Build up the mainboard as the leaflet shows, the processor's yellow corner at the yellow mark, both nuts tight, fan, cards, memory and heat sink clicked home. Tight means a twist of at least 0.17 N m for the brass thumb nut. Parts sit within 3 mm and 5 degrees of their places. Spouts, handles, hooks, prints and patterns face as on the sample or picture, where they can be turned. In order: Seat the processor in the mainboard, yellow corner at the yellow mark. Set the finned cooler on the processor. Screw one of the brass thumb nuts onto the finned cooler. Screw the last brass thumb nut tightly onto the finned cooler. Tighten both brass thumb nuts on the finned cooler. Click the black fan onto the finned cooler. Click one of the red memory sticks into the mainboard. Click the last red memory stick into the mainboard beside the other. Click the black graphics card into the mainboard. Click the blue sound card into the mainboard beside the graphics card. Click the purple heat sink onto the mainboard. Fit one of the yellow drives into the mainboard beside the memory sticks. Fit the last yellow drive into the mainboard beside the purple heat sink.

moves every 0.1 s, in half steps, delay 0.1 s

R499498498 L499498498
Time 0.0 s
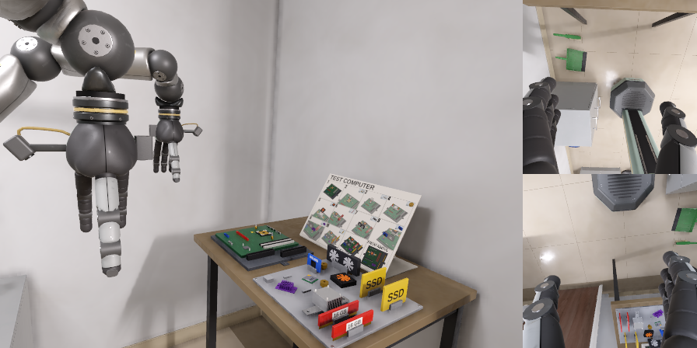C510 R453539345499600500450500587126t500425645i523574647m500574647r477574647e444465268 L437540468500600500549500413126t500576645i523426647m500426647r477426647e367471440

Li500498499r500498499
Li500490495r500490495
Li500486493r500486493
Li500480489r500480489
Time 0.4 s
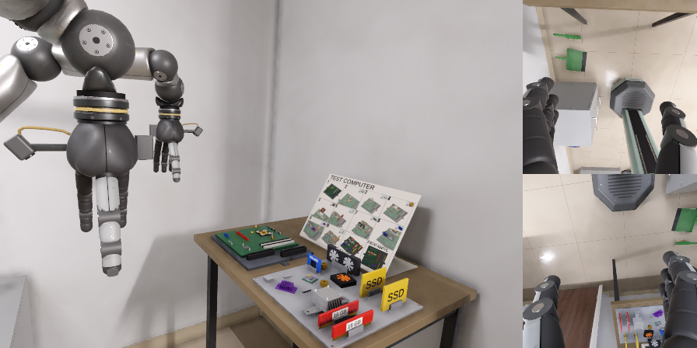C510 R453539345499600500450500587126t500425645i523574647m500574647r477574647e444465268 L437540468500600500549500413126t500576645i523418643m500426647r477418643e367471440

Li500485491r500485491
Li500487491r500487491
Li500491492r500491492
hold
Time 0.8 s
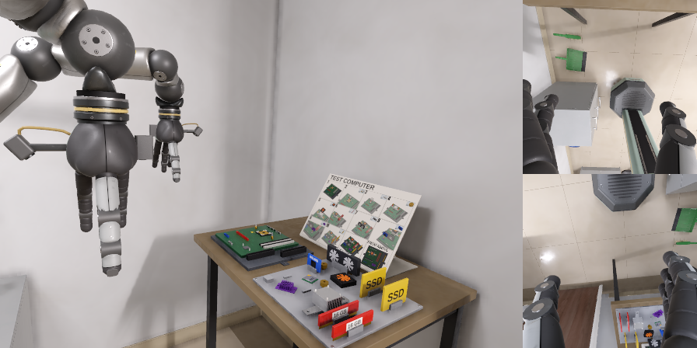C510 R453539345499600500450500587126t500425645i523574647m500574647r477574647e444465268 L437540468500600500549500413126t500576645i523401632m500426647r477401632e367471440

hold
Lt500496500m500504500
Lt500493500m500508500
Lt500490500m500510500
Lt500489500m500510500
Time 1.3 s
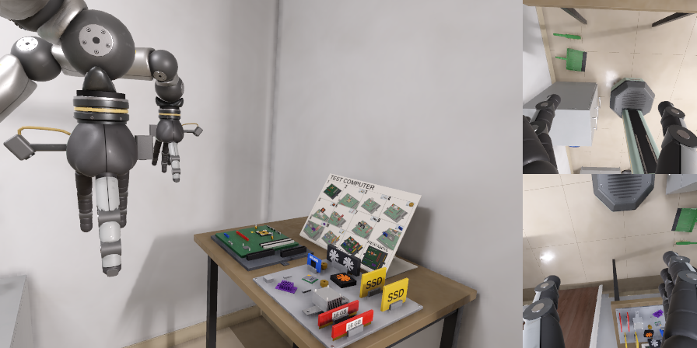C510 R453539345499600500450500587126t500425645i523574647m500574647r477574647e444465268 L437540468500600500549500413121t500571645i523398629m500432647r477398629e367471440

Lt500491500m500510500
Lt500492500m500511500
Lt500494500m500511500
Lt500494500m500511500
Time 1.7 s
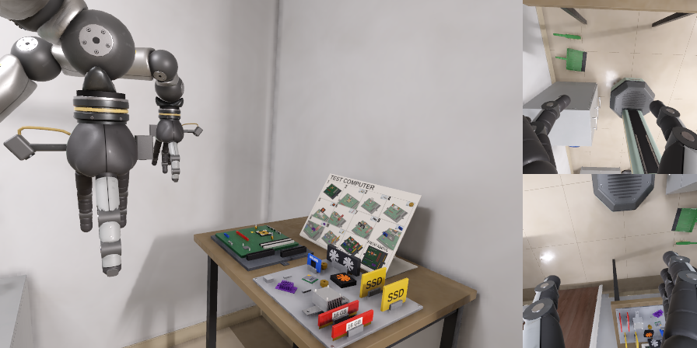C510 R453539345499600500450500587126t500425645i523574647m500574647r477574647e444465268 L437540468500600500549500413098t500560646i523398629m500445647r477398629e367471440

Lt500494499m500511497
L495498496t500493499m500511493
Lt500492499m500511489
Lt500491500m500510487
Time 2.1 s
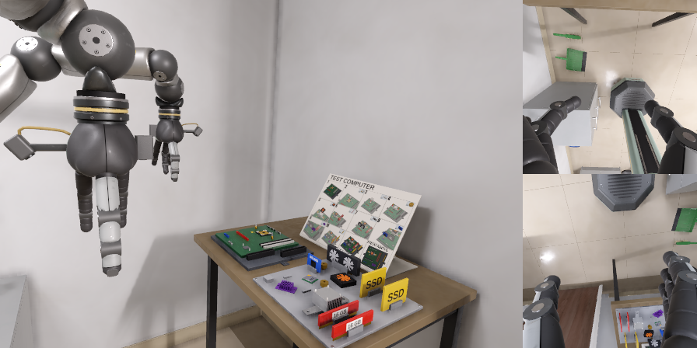C510 R453539345499600500450500587126t500425645i523574647m500574647r477574647e444465268 L436540468500600500549500413076t500553645i523398629m500459642r477398629e367471440

Lt500491496m500510490
Lt500490493m500506494
Lt500491490m500504498
L498498497t500491488m500504500
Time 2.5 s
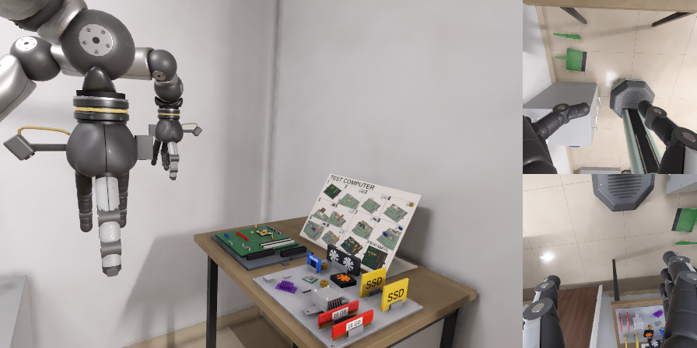C510 R453539345499600500450500587126t500425645i523574647m500574647r477574647e444465268 L436540468500600500549500413054t500542641i523398629m500470631r477398629e367471440

R498496497 L498494497t500491489m500503500
R498488497e502490503 L499486498t500491493e505486494
R497478500e502478503 L499478498t500497502i500500501m500509496r500500501e504474495
R497470500e502468503 L498468497t500505505m500501500e504468499
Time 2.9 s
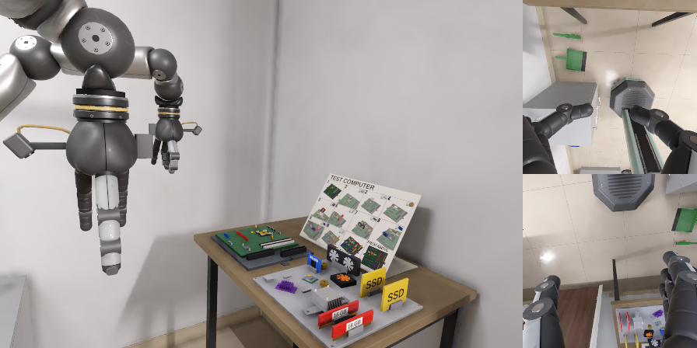C510 R453537345499600500450500587126t500425645i523574647m500574647r477574647e444463268 L436538468500600500549500413040t500531629i523398629m500473631r477398629e367468439

R498462497e502462503 L496460498t500503500e506464501
R499454498e500458503 L497454500t500498497m500496502e506460498
R499446498e496456505 L499446498e509458493
R499448498e498458504 L499448498e509458493
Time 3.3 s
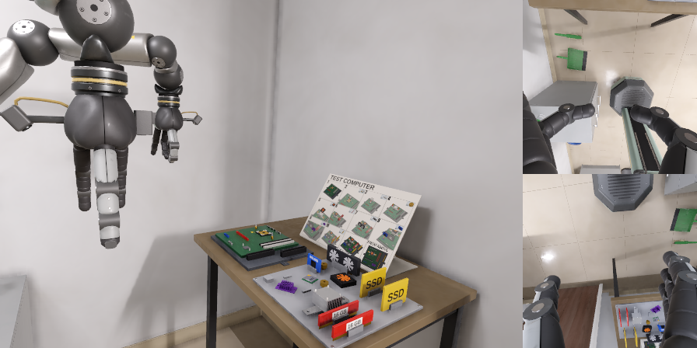C510 R453528345499600500450500587126t500425645i523574647m500574647r477574647e443453268 L436529468500600500549500413040t500532630i523398629m500474631r477398629e367459438

R498456497e501458504 L498456497t500497500e508460497
R496460498e502460503 L498460497e506462501
R497458500e502458503 L499458498t500498500e506460501
R499458498e502458503 L499456498e504460499
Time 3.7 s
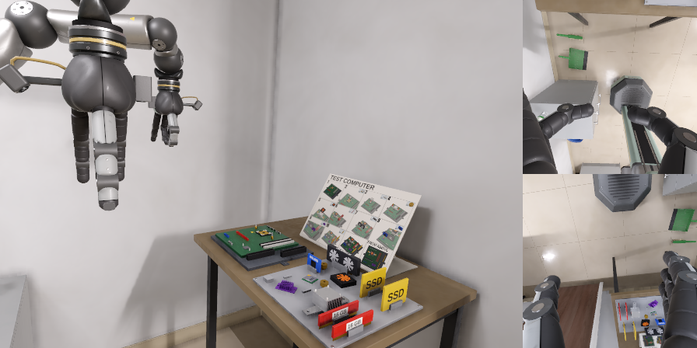C510 R453518345499600500450500587126t500425645i523574647m500574647r477574647e443444268 L436519468500600500549500413038t500529629i523398629m500474631r477398629e367450438

R499458498e501458504 L498456497e506460498
R499458498e502458503 L498458497e504460499
R498456497e502458503 L496458498e506460501
R496456498e501458504 L497456500e506460498
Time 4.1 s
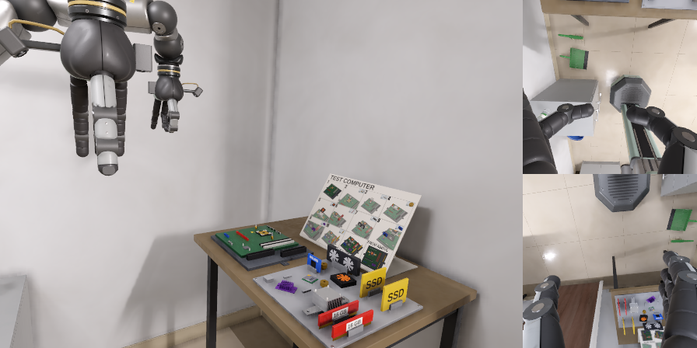C510 R453509345499600500450500587126t500425645i523574647m500574647r477574647e443435268 L436510468500600500549500413037t500529629i523398629m500474631r477398629e367440438

R497458500e501460504 L499458498e507462499
R499458498e501460504 L498456497e507462499
R499460498e502462503 L498460497e506462501
R499460498e502460503 L499460498e504462499
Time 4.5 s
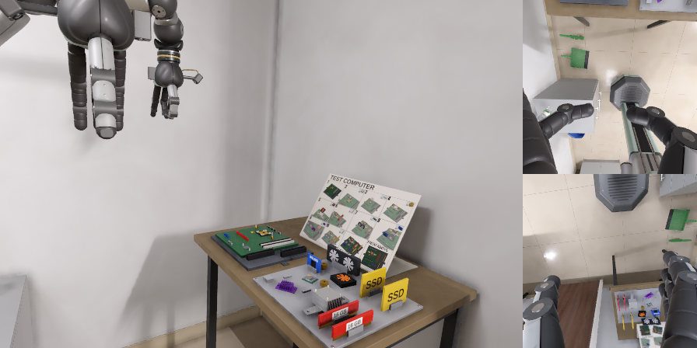C510 R453499345499600500450500587126t500425645i523574647m500574647r477574647e443426268 L436501468500600500549500413037t500529629i523398629m500474631r477398629e367431438

R498460497e502460503 L499458498e506462498
R498458497e502460503 L498458497e506462501
R496456498e501458504 L498456497e506460501
R497458500e501458504 L496458498e504460499
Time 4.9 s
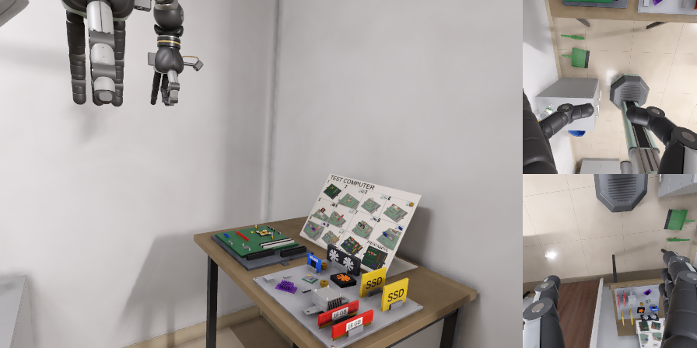C510 R453490345499600500450500587126t500425645i523574647m500574647r477574647e443417268 L436492468500600500549500413037t500528629i523398629m500474631r477398629e367422438

R499456498e501458504 L497456500e506460498
R498458497e502460503 L498458497e506462498
R498458497e502460503 L498458497e506460498
R499464498e504460505 L498462497e506462501
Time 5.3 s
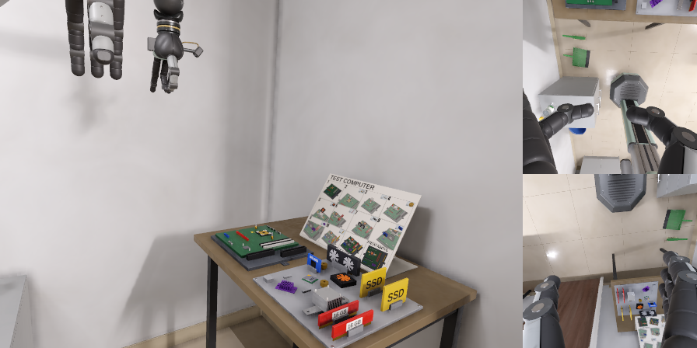C510 R453481345499600500450500587126t500425645i523574647m500574647r477574647e443407268 L436482468500600500549500413037t500528629i523398629m500474631r477398629e367413438

R499472498e508464504 L499470498e503466508
R496480498e507474502 L499480498e503478508
R496490498 L497490500
R499496498
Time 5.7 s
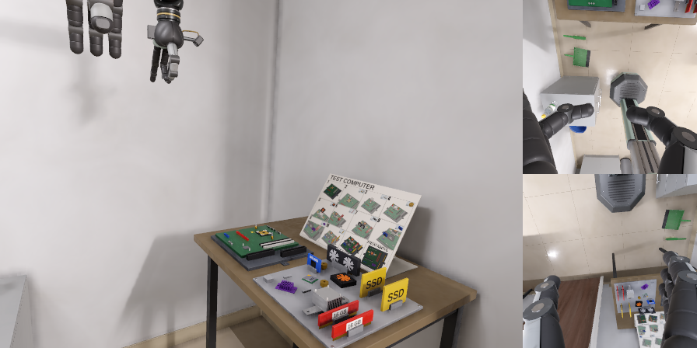C510 R453476345499600500450500587126t500425645i523574647m500574647r477574647e444402268 L436477468500600500549500413037t500528629i523398629m500474631r477398629e366408440

L498498497
hold
hold
hold
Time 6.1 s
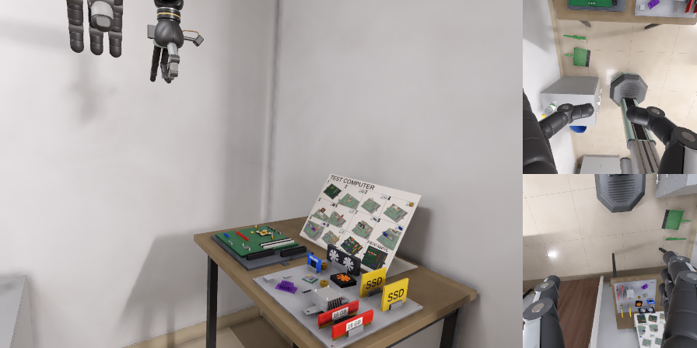C510 R453476345499600500450500587126t500425645i523574647m500574647r477574647e444402268 L436477468500600500549500413037t500528629i523398629m500474631r477398629e366408439

B502500499
B506501497
B513502495
B519503493
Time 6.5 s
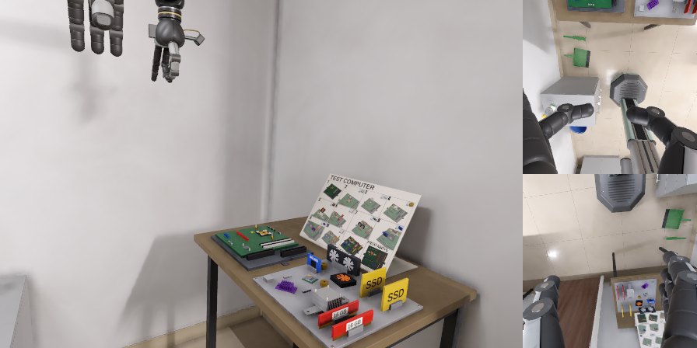C510 R454476346500600500451500587126t500425645i523574647m500574647r477574647e446402269 L439477468500600500549500413037t500528629i523398629m500474631r477398629e370408441

B525503491
B530503488
B535504486
B539505485
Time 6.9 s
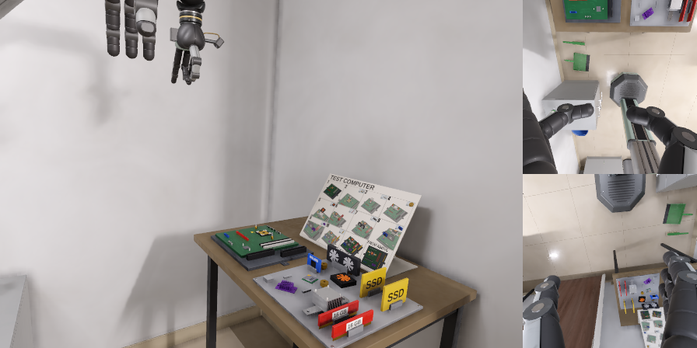C510 R466476350499600500454500589126t500425645i523574647m500574647r477574647e454402274 L455477473500600500546500411037t500528629i523398629m500474631r477398629e384408447

B544506483
B546506482
B549506481
B551505480
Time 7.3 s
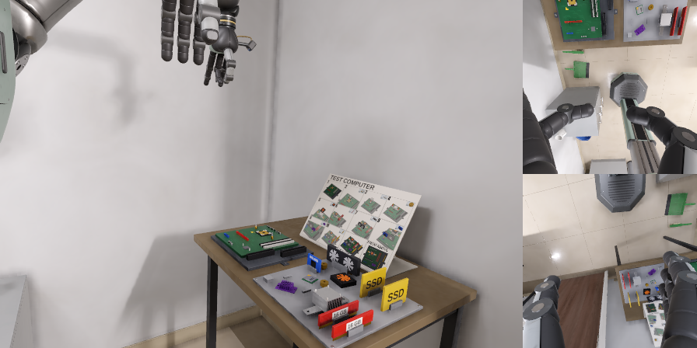C510 R483476356499600500459500591126t500425645i523574647m500574647r477574647e467402280 L479477480500600500541500409037t500528629i523398629m500474631r477398629e407408458

R498498497 B554506478
B554506478
B557507478
B556506478
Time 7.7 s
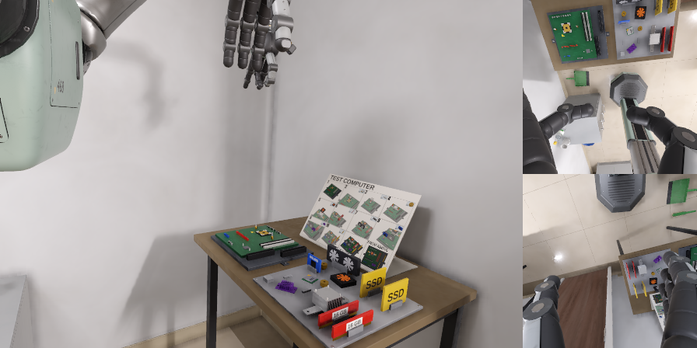C510 R504476361499600500465500594126t500425645i523574647m500574647r477574647e483402286 L508477484500600500535500406037t500528629i523398629m500474631r477398629e435408468

B555506478
B552506479
B550506481
B548506481
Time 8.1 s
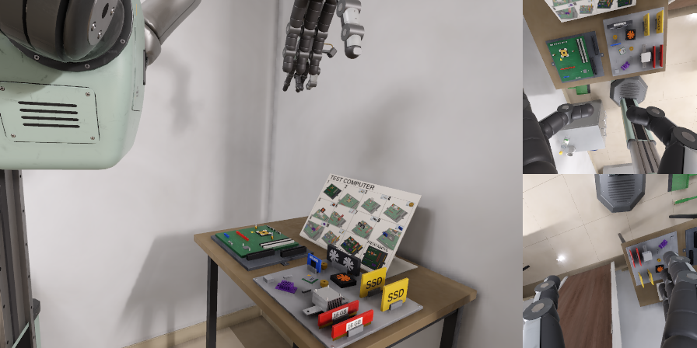C510 R526476365499600500471500596126t500425645i523574647m500574647r477574647e499402291 L538477488499600500529500404037t500528629i523398629m500474631r477398629e462408476

B546506482
B541505484
B536504486
B532504487
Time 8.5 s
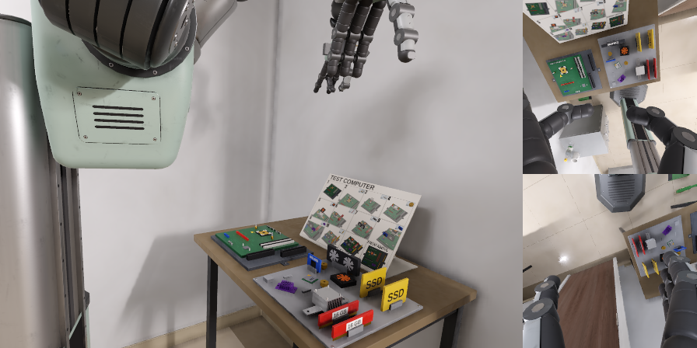C510 R543476367499600500476500597126t500425645i523574647m500574647r477574647e512402295 L561477489500600500524500403037t500528629i523398629m500474631r477398629e485408481

B526503489
B521503492
B516502494
B509501496
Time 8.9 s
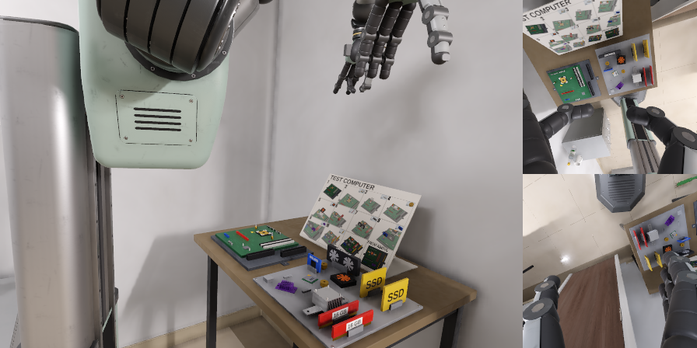C510 R551476367499600500479500598126t500425645i523574647m500574647r477574647e519402296 L573477489500600500521500402037t500528629i523398629m500474631r477398629e496408483

hold
hold
hold
L496500498
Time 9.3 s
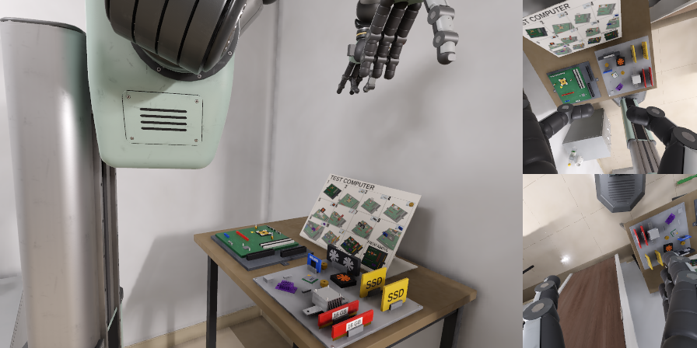C510 R551476367499600500479500598126t500425645i523574647m500574647r477574647e520402296 L573477489500600500521500402037t500528629i523398629m500474631r477398629e498408483

L501512502501498502500
L505532504501496504500
L504554505502494506500
L501572504505490506500
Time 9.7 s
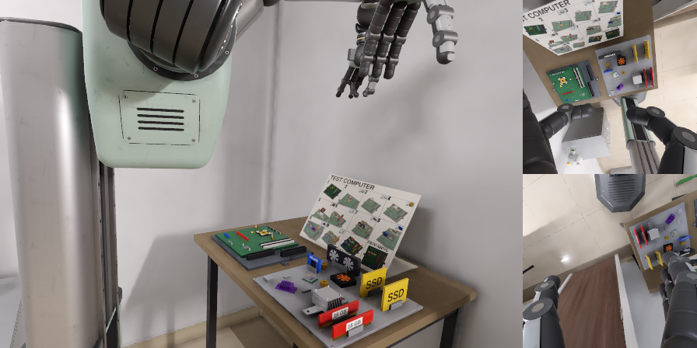C510 R552476367499600500479500598126t500425645i523574647m500574647r477574647e520402297 L574484490497600501523502403037t500528629i523398629m500474631r477398629e500411485

L498590504506488508500
L494608502506486508500
L493620501506484508500e535566536
L490632497506482505500e536576540
